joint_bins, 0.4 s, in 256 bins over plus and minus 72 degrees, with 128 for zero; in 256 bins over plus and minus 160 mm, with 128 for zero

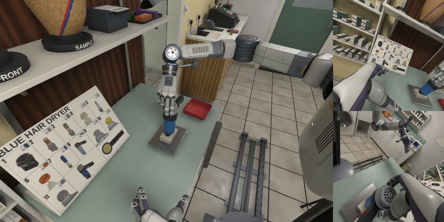R joints 88 27 -92 64 125 -77 -78, 601 -97 208, 0 -2 -100, -33 94 -2, 73, tips 15 3 124, 24 91 126, 6 91 126, -10 40 66, -21 39 59. L joints -13 27 28 131 68 -65 45, 449 275 234, 30 -82 -49, -94 -34 0, 96, tips 15 12 123, 21 -106 124, 4 -106 125, -13 -107 122, -28 -104 102. Torso joints 797. Base. Camera 364 458 688, 32 -70 -64, -90 -44 3

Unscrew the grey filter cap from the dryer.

145 142 103 163 102 178 213 193 128 128 128 128 128 128 128 128 128 128 128 128 128 128 128 128 128 128 128 128 128 128 255 128 128 128 128 128 128 128 128 128 128 128 128 128 128 128 127 128 128 128
